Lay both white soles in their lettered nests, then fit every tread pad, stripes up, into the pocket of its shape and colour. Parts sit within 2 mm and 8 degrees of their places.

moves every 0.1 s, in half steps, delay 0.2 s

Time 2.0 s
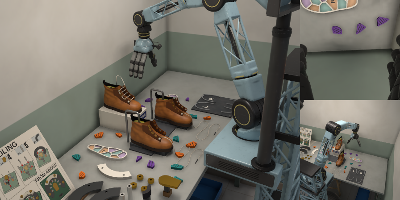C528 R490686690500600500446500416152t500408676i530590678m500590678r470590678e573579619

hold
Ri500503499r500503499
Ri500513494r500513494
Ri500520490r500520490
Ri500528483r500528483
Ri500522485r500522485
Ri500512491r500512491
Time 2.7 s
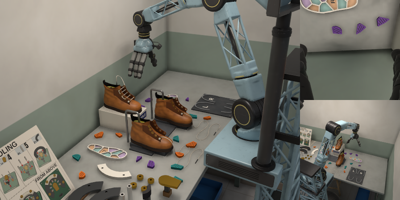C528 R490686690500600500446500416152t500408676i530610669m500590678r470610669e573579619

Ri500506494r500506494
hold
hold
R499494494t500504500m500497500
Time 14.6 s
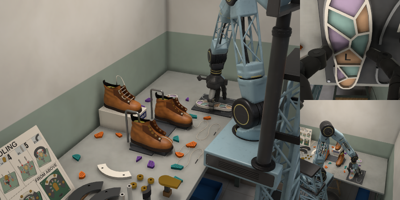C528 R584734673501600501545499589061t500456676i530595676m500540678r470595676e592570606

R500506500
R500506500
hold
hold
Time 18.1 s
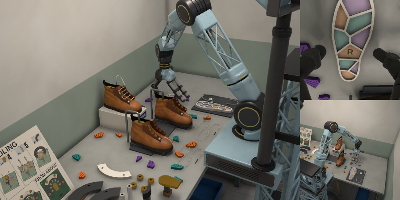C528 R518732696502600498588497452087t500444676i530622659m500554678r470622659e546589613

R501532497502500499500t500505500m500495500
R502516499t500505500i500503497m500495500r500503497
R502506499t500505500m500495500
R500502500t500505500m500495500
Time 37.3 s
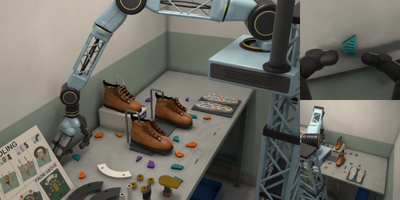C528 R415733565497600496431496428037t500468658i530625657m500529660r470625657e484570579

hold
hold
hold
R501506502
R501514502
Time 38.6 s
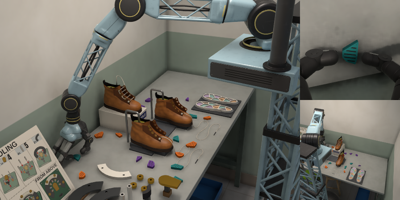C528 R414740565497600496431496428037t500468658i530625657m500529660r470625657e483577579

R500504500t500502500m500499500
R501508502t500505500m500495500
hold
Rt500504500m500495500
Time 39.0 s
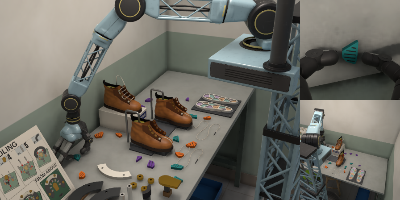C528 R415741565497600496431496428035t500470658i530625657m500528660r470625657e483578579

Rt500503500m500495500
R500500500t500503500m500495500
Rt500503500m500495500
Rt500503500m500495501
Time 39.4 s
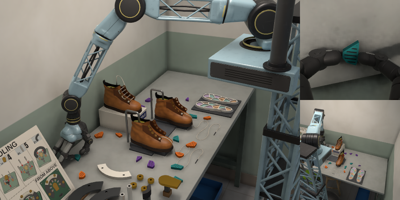C528 R414741565497600496431495428024t500474658i530625657m500522660r470625657e483578579

Rt500504500m500501501
Rt500500499m500499499
Rt500501498i500496503m500496498r500496503
Rt500501498i500493506m500494497r500493506
Rt500502499i500493506m500494498r500493506
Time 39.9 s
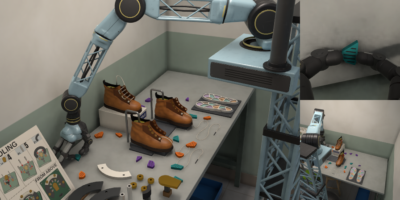C528 R414741565497600496431495428021t500476658i530625657m500520660r470625657e483578579

Rt500503499i500492506r500492506
Ri500492506r500492506
Ri500492506r500492506
R500498500i500492505r500492505
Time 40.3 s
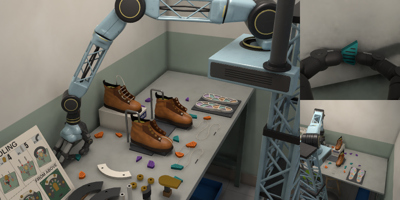C528 R414741565497600496431495428020t500476658i530616664m500519660r470616664e483578579

R500490500t500502499i500493504m500496498r500493504
R500478500i500497502m500497499r500496502
R501458502i500499500
R506442503i500501499r500501499
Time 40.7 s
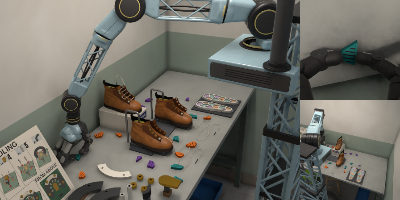C528 R414740565497600497431496428020t500476658i530606670m500519660r470606670e484576579

R522424511i500502498r500503498
R542412522t500501500i500504498r500504498
R568404540i500504498e534386557
R587402555499498498500r500503499e546378571
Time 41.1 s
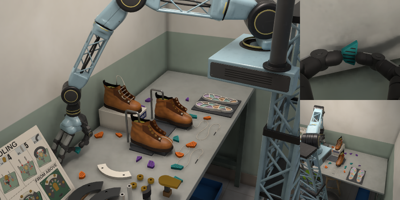C528 R417727567497600497431495428020t500476658i530607669m500519660r470607669e487560581

R598400562499496498500i500502499m500498499r500502499e555376563
R603400562499496498500
R603402562499496498500t500502499i500501499m500497499r500503498
R604406568501494497500r500502498
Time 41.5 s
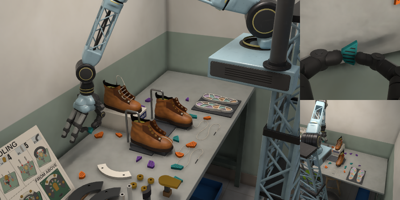C528 R435706578496600496432494427020t500475658i530612667m500518660r470612668e498534594

R604416573501494497500
R602426569501494497500r500502498
R602446569500492496500r500499500
R599462571498492497500
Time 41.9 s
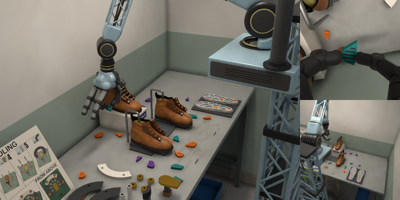C528 R457687592496600497435494424020t500475658i530612667m500518660r470613666e514513604

R598482574499492498500
R598494574499492498500
R596500570501492497500
R594500571501492497500
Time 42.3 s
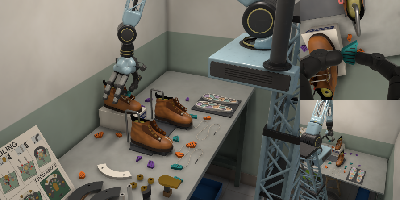C528 R478680606496600496440494420020t500475658i530612667m500518660r470612666e528504615

R593500572500490500500
R595500573500490500500
R595502573501492497500
R593500572501492497500
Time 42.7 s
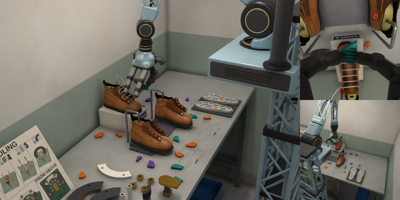C528 R498680621496600495446494416020t500475658i530612667m500518660r470612666e539501627

R591500573500490500500
R592500575500490500500
R592510575501492497500
R589520574501492497500
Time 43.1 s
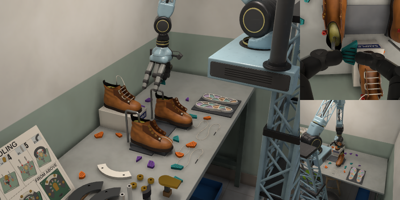C528 R517680636497600495451494413020t500475658i530612667m500518660r470612666e553499639

R590536571500492500500
R592550575500492500500
R594564574502492499500
R591574573502492499500
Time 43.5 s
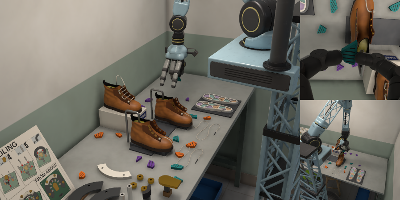C528 R536686652498600495457494410020t500475658i530612667m500518660r470612666e564505652

R590582571502494499500
R593588572500494500500
R593588572502494499500
R593588572502496499500
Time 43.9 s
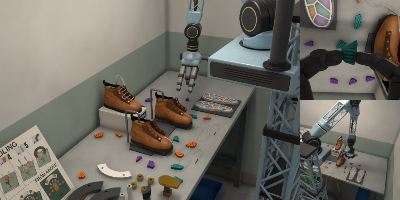C528 R556702667498600495462494408020t500475658i530612667m500518660r470612666e571520669

R593584572502496499500
R595580573
R587568566503498501500
R574558555
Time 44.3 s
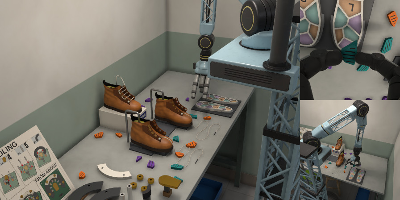C528 R575720682498600494465494406020t500475658i530612667m500518660r470612666e586538683

R551542538
R529528523
R509514509
R501504502
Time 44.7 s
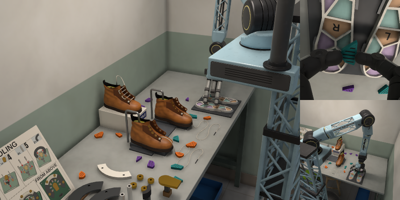C528 R589732692498600495466494406020t500475658i530612667m500518660r470612666e600548689

hold
hold
R500502500500498500500
R499506498
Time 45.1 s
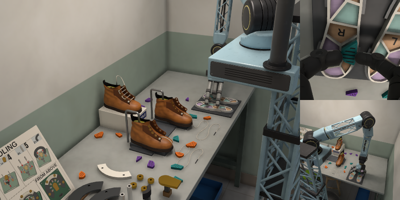C528 R590733693498600495466495406020t500475658i530612667m500518660r470612666e599548689

R499508498
R500508500
R500508500
R500508500
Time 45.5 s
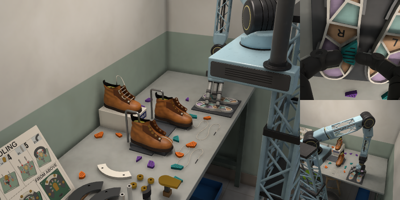C528 R589734693498600495467495406020t500475658i530612667m500518660r470612666e598550690

R500506500
R500506500
R500504500
hold
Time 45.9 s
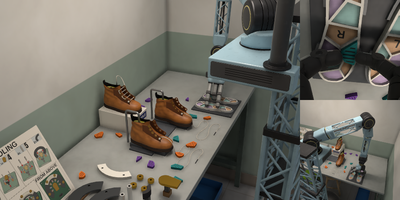C528 R589736693498600495467495406020t500475658i530612667m500518660r470612666e597551690

hold
hold
R500500500t500501500m500498499
R500502500t500499500m500499500
Rm500501500
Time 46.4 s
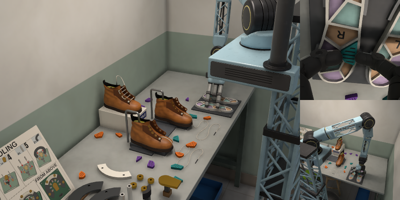C528 R589736693498600495467495406020t500475658i530612667m500518660r470612666e597551690

hold
Rt500498500m500502500
R500496500t500498500m500502500
R500488500t500495500i500503498m500507500r500503498
R499476498t500492500i500508495m500510500r500508495
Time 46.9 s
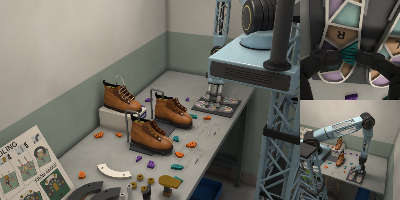C528 R589736693498600495467495406022t500474658i530612667m500520660r470612666e597551690

R493460495t500490500i500510493m500512500r500509494
R482446487500496500500t500493500i500508493r500508494
R457436467500488500500t500497500i500505496r500504496
R430430447499482498500i500503497r500503497
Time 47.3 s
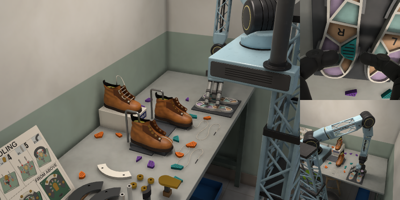C528 R589730692498600495467495406040t500466658i530621660m500530660r470621661e598544688

R415434433499478498500i500505496r500503497
R415440426499478498500
R426452424500478500500
R433462425500478500500i500501499r500505496
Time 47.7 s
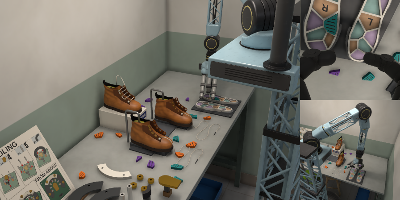C528 R574716681499600495480495402045t500465658i530623659m500533660r470621660e578530677

R439472426498480501500e417472445
R443482426497480499500r500502498e427482451
R451492424499478498500e419492449
R449498416500478500500e413498443
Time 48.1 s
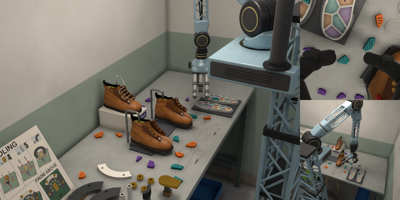C528 R560708666500600495495495400045t500465658i530625657m500533660r470625657e557523664

R447500404500476500500e410502436
R454498395500474500500e411502430
R462500391500472500500e416504430
R467502386498472501500e423508431
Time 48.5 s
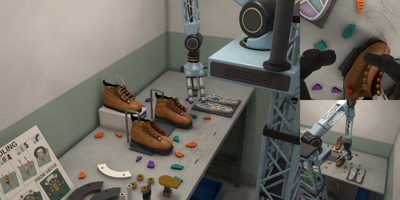C528 R550708648501600495512495401045t500465658i530625657m500533660r470625657e537523651

R472502387498472501500e426510424
R476502390500474500500e425512414
R474510395500476500500e421520407
R467518399499476498500
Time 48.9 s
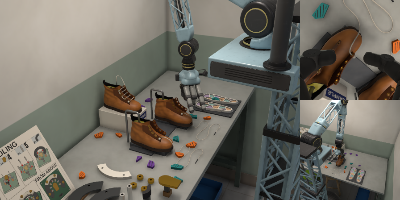C528 R544708624502600496532495405045t500465658i530625657m500533660r470625657e520525634

R470530400497476499500
R480538397498476501500
R496546397500478500500
R516556409500484500500e431584408
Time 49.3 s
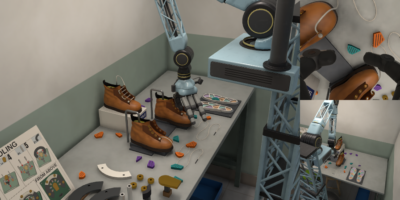C528 R538713603503600496548495412045t500465658i530625657m500533660r470625657e503534612

R533564427500488500500e443600438
R546566459e456608470
R544562480498498501500e467600491
R526556493e480582504
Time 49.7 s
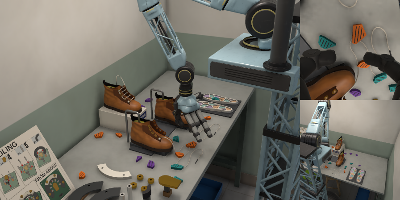C528 R542725586504600497557495418045t500465658i530625657m500533660r470625657e490553596

R509546500e489560509
R501534502
R500520500
R500510500
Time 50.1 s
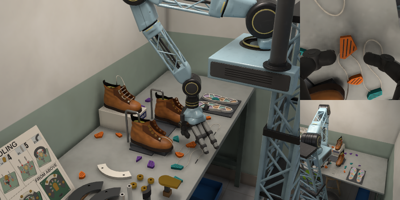C528 R546736584503600496558495418045t500465658i530625657m500533660r470625657e487567597

R500502500
hold
hold
R500508500500504500500m500497500
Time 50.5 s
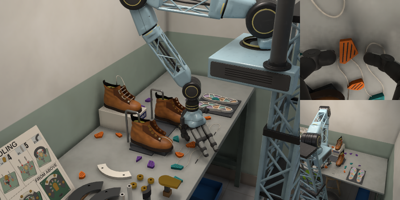C528 R546738584503600496558495418045t500465658i530625657m500533660r470625657e487568597

R499514503500508500500t500503500m500495500
R499514503500508500500m500495500
R499508503t500503500m500495500
Rt500506500m500495500
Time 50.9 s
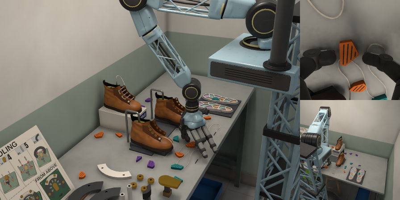C528 R546740585503600496554495416040t500466658i530625657m500529660r470625657e487571598

Rm500495500
Rm500495500
Rt500504500m500495500
Rt500499500m500499500
